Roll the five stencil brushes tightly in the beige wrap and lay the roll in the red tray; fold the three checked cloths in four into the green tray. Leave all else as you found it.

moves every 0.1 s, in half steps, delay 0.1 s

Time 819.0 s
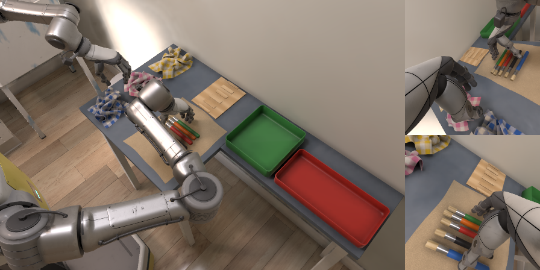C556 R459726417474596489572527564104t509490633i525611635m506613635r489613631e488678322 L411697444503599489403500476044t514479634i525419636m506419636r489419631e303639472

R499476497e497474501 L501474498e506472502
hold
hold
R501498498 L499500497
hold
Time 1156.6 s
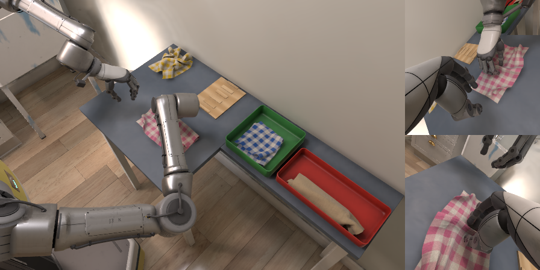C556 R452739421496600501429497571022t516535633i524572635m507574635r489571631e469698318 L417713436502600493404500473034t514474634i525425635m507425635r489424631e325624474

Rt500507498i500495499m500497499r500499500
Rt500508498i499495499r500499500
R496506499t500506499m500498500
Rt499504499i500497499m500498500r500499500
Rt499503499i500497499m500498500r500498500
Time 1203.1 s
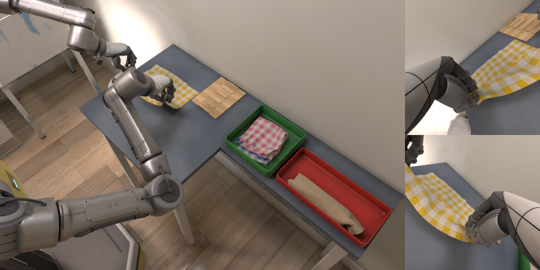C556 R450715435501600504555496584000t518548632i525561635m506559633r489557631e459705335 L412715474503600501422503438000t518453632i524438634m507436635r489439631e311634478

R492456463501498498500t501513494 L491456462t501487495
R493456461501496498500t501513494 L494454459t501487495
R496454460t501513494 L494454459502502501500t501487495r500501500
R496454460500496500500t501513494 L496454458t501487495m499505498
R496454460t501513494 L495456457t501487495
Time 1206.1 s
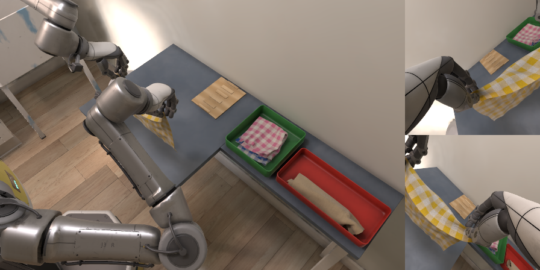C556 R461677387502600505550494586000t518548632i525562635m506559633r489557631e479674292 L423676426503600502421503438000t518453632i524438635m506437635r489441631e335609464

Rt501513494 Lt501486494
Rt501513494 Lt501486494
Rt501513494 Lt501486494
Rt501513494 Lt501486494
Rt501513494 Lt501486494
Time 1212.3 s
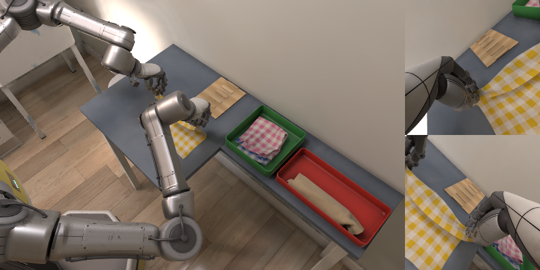C556 R481718406495600495554506584000t518548632i525562635m506559633r489557631e473694302 L443721447492600494422490438000t518453632i524438635m506437635r489441631e351639467

R483522483483508511500t501513494 L485514488489500513500t501486494
R485524484483506511500t501513494 L485516488489498513500t501486494
R484524486483506511500t501513494 L487516489489498513500t501486494
R486524486486506510500t501513494 L489516489489500511500t501486494
R488522487488506508500t501513494 L488516491492500510500t501486494
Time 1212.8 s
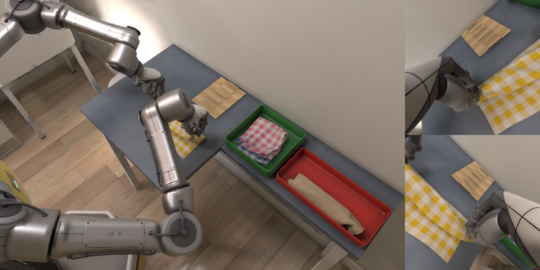C556 R477724401485597482558524578000t518548632i525562635m506559633r489557631e472694305 L440725443481597484425475439000t518453632i524438635m506437635r489441631e352643467

R487522489488506508500t501513494 L488516491492500510500t501486494
R489520489489506507500t501513494 L491516490493500508500t501486494
R488520491492504505500t501513494 L492516493493500508500t501486494
R491520490493504506500t501513494 L491516495495500507500t501486494
R492518493493504506500t501513494 L491514495495500507500t501486494
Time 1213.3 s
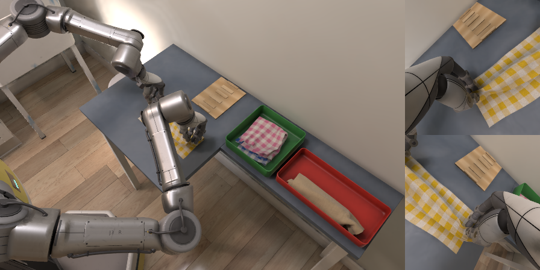C556 R474730398478594475559534573000t518548632i525562635m506559633r489557631e472696306 L438730441474594478427466441000t518453632i524438635m506437635r489441631e354647467

R494512493494502504500t501513494 L493510495496500505500t501486494
R495508496t501513494 L495506496497500503500t501486494
Rt501513494 Lt501486494
R496498499500502500500t501513494 Lt501486494
Rt501513494 Lt501486494
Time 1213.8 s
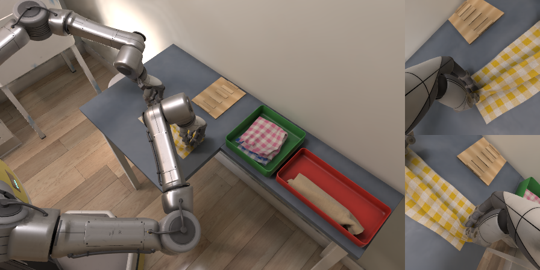C556 R473732397476593472560537571000t518548631i525562635m506559633r489557631e471697306 L437732441471593476428462442000t518453632i524438635m506437635r489441631e354648466

Rt501513495 Lt501486494
Rt501513495 Lt501486494
Rt501513494 Lt501486494
Rt501513494i498489496 Lt501486494
Rt501513494 Lt501486494
Rt501513494 Lt501486494
R501492503t501513494 L499494502501500498500t501486494
R504484506503498497500t501513494 L503488503503500497500t501486494
R508474512506498496500t501513494 L506482507504500495500t501486494
R510468512507498494500t501513494 L509478510507500494500t501486494
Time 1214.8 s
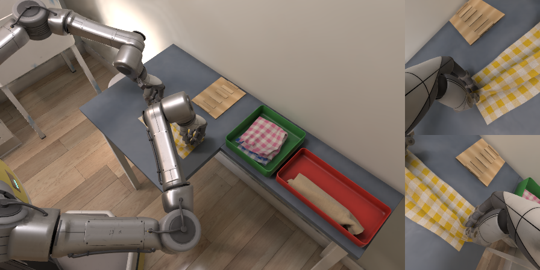C556 R474729399477594474560535572000t518548632i524562635m506559633r489557631e472696307 L438730441473594477427465441000t518453632i524438635m506437635r489441631e354647466

R513464516509498493500t501513494 L512474515508500490500t501486494e501482498
R515464518510498491500t501513494 L513474516509500488500t501486494e501482498
R518468520512498492500t501513494 L515476516509500488500t501486494e501486498
R521472523512498490500t501513494 L516480519511500487500t501486494
R524478526515498488500t501513494 L518486521512500485500t501486494
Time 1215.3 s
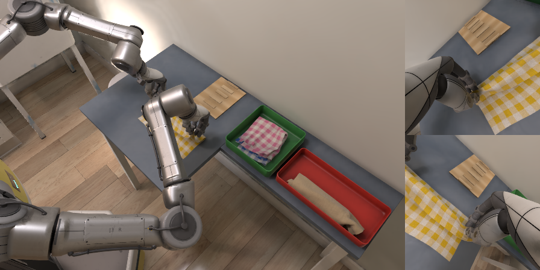C556 R479722403483597481560525576000t518548632i524561635m506559633r489557631e473693308 L442725445481597484425475439000t518453632i524438635m506437635r489441631e353642466

R524480526516498487500t501513494 L518490520512500485500t501486494
R523484524516498487500t501513494 L516490519512500485500t501486494
R521486523515498488500t501513494 L515490516511500487500t501486494
R515490516511498493500t501513494 L510492512508500490500t501486494
R509494510506498496500t501513494 L506496507505500493500t501486494i499510496
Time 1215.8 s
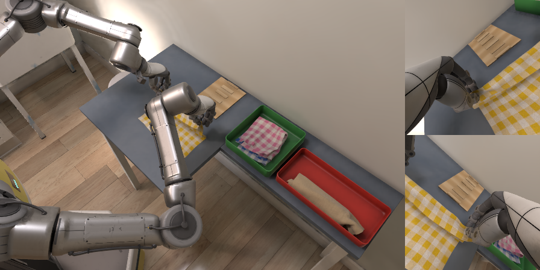C556 R486718410494600493561509579000t518548632i524561635m506559633r489557631e473693308 L447723451493600494423490437000t518453632i524438635m506437635r489441631e353640466

R502496505503498497500t501513494 L501498503t501486494
Rt501513494 L499498502t501486494
Rt501513494 Lt501486494
Rt501513494 Lt501486494
Rt501513494 Lt501486494
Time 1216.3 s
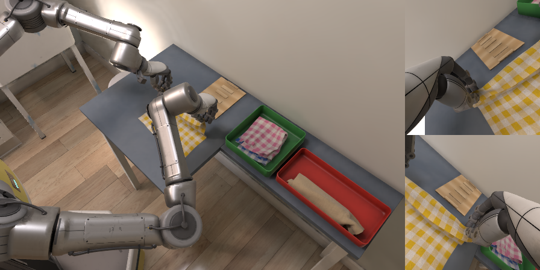C556 R487718411495600495560507580000t518548632i524561635m506559633r489557631e472693308 L448722452495600495422493437000t518453632i524438635m506437635r489441631e353640466

Rt501513494 Lt501486494
Rt501513494 Lt501486494
R495498496t501513494 L495498496t501486494
R490500492497502501500t501513494 L491500495499500502500t501486494
R484502486497502503500t501513494 L488500491497500503500t501486494
R479502482494502504500t501513494 L486502486495500507500t501486494
R477504476492502505500t501513494 L483504483495500509500t501486494
R473506475491502507500t501513494 L480506480493500508500t501486494
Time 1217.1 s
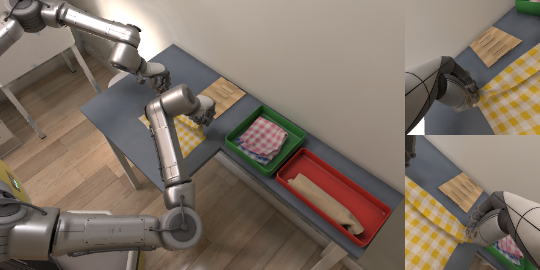C556 R484719408493599493561510579000t518548632i524561635m506559633r489557631e472693307 L446723449491599493423489437000t518453632i524438635m506437635r489441631e353640466

R473510475491502507500t501513494 L479508482493500508500t501486494
R474514478491502507500t501513494 L480510484492500510500t501486494
R476518478489502507500t501513494 L482512485492500510500t501486494
R480522480488502508500t501513494 L483514483492500510500t501486494
R481522482491502507500t501513494 L482514485493500508500t501486494
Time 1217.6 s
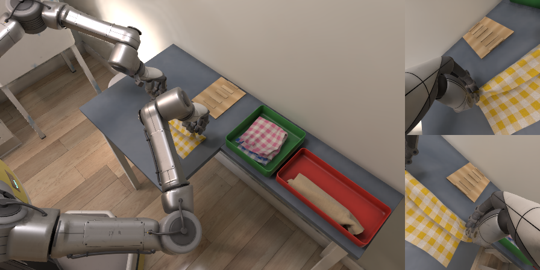C556 R477723402487598484561521576000t518548632i524561635m506559633r489557631e472695305 L441726445483598486424478438000t518453632i524438635m506437635r489441631e353643467

R481522482491502507500t501513494 L484514486493500508500t501486494
R483522483492500505500t501513494 L485514488493500506500t501486494
R484524486493500506500t501513494 L487516489493500506500t501486494
R486522486493502506500t501513494 L486516491495500507500t501486494
R487520489493502506500t501513494e498504499 L487514489495500507500t501486494
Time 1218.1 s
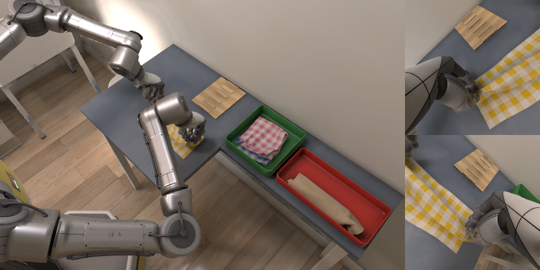C556 R473729398480595478561530574000t518548632i524561635m506559633r489557631e471698304 L438730441477595480426470440000t518453632i524438635m506437635r489441631e353646467

R491516490t501513494 L490510492496500505500t501486494
R492512493497500501500t501513494 L493506495497500503500t501486494
R495506496497500501500t501513494 L495502496t501486494
Rt501513494 Lt501486494
Rt501513495 Lt501486494
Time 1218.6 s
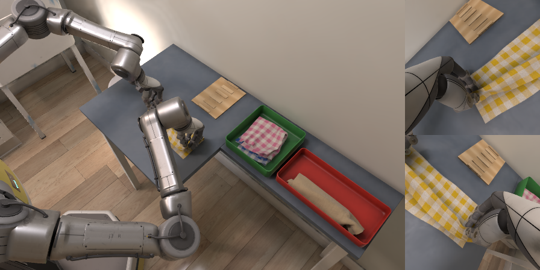C556 R471733396477594475560534572000t518548632i524561635m506559633r489557631e471698303 L436732440474594478427466441000t518453632i524438635m506437635r489441631e353647467

Rt501513495 Lt501486494
Rt501513494 Lt501486494
Rt501513494 Lt501486494
Rt501513494 Lt501486494
R496498499t501513494 L496498499t501486494
R494498498500502500500t501513494 L493500495499500502500t501486494
R495500496497502501500t501513494 L490502492t501486494
R493502495497502503500t501513494 L487502489497500503500t501486494
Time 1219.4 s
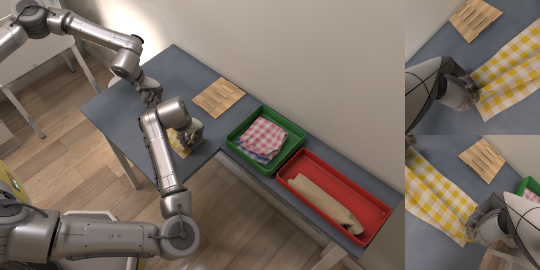C556 R471733395477594474561535571000t518548632i524561635m506559633r489557631e471698303 L435733439473594478427465441000t518453632i524438635m506437635r489441631e353647467

R493504495t501513494 L485504488t501486494
R493506495t501513494 L487506489t501486494
R495506496501502498500t501513494 L490508492t501486494
R497508497t501513494 L493510495503500499500t501486494
R498510499507500494500t501513494 L496510499507500494500t501486494
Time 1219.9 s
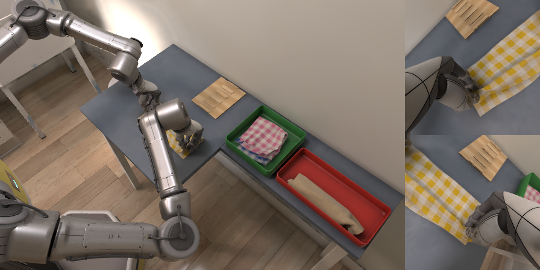C556 R470735394476594474562535570000t518548632i524561635m506559633r489557631e470699303 L433735437472593477428464441000t518453632i524438635m506437635r489441631e353648467

R498510499510500491500t501513494 L498510499509500488500t501486494
R499508497516500487500t501513494 L496508499513500483500t501486494
R496506499521500482500t501513494 L496508499517500478500t501486494
R497508497523500479500t501513494 L494508498519500477500t501486494
R495508496523500479500t501513494 L495506496520500475500t501486494
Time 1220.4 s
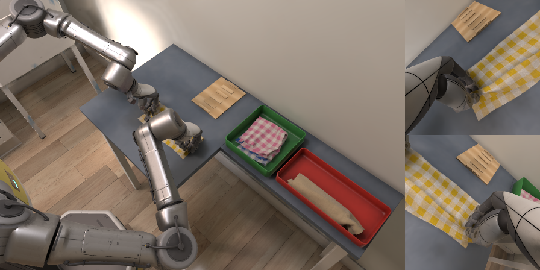C556 R471738395489599488565516574000t518548632i524561635m506559633r489557631e468704295 L433738437487598489423483438000t518453632i524438635m506437635r489441631e352646468

R497506497521500484500t501513494 L497504497518500479500t501486494
R496504499515500488500t501513494 L496502499514500484500t501486494
R498502499509500493500t501513494 L496502499t501486494
Rt501513494 Lt501486494
R498498499t501514494 Lt501486494
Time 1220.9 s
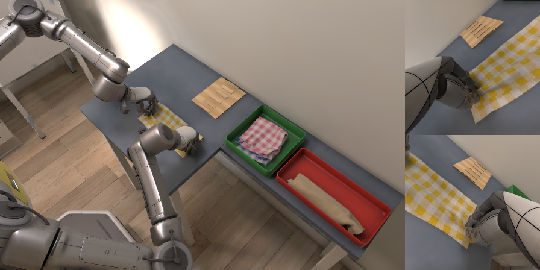C556 R471739395498600500566501575000t518548632i524561635m506559633r489557631e465709289 L433739437499600498422498437000t518453632i524438635m506437635r489441631e352646468

Rt501514494 Lt501486494
Rt501514494 Lt501486494
Rt501513494 Lt501486494
Rt501513494 L498498499501500498500t501486495
R496500499503500497500t500509497i499492498m500499500r500501500 L496500499501500496500t500490496i499508497m500504498r500499500
R495500496504500495500t499499500i500498499m501502501r500505500 L494500498504500495500t499500499i500502499m500501499r500496500e500500500
R494500493504500495500t498490502i500502500m501505501r500507500 L493500497505500493500t498509502i501498501m500499500r500494500e506498496
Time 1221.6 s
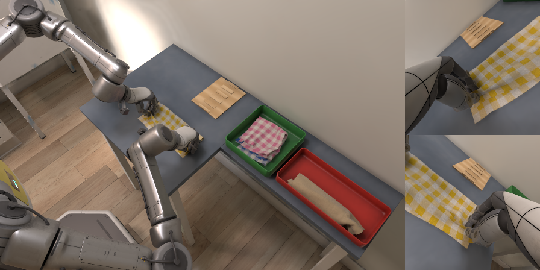C556 R471739395500600501566499575000t518547632i525561635m506559634r489559631e464709288 L433739437500600500422500437000t518453632i524438635m506436635r489440631e352646468

R494500493504500495500t498491502i500501500m501503501r500504500 L493500495504500495500t498510502e503502499
R493500495506500496500t498488502i500505501m500505501r500505500 L493500495504500495500t498513502i501494501m501496501r500494500e503502499
R493498495t499493502i500503501m500502501r500502500 L493500495t499507501i500498500m501499500r500499500e503502499
R495500496503500499500t498491501i500505500m500505500r500505500 L493500495t498509501i500496500m500497500r500496500e503504499
R496500499t499492501m500503500 L493500495t498510501i500496500m500496500r500496500e503506499
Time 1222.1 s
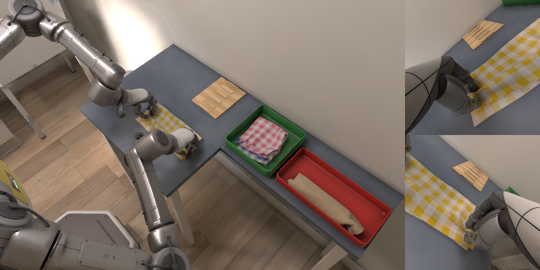C556 R470739394503600505566494575013t516536634i524566635m507565635r489566631e463711286 L432739436504600502422505437014t516465634i525434635m507434635r489434631e352645467

R496502499t499493500 Lt498510501
Rt499494500 L494500498501500498500t499508501
L496502499t499506501
Rt500501500r500498500
Rt501508499i500497500m500499500r500495500
